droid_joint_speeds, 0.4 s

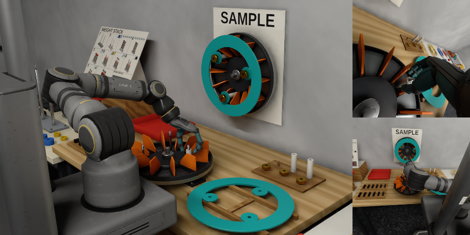R joints -94 75 -77 103 43 53 65, 449 181 891, 0 0 -100, 58 -82 0, 30, tips 12 18 105, 18 61 105, 3 60 105. Torso joints 576. Base. Camera -383 -813 1430, 59 74 -31, 78 -63 -4

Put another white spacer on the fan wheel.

[0.20, -0.33, -0.14, 0.09, -0.03, -0.30, -0.74, 0.62, 0.000, 0.000, 0.000, 0.000, 0.000, 0.000, 0.000, 0.000, 0.000, 0.000, 0.000, 0.000, 0.000]
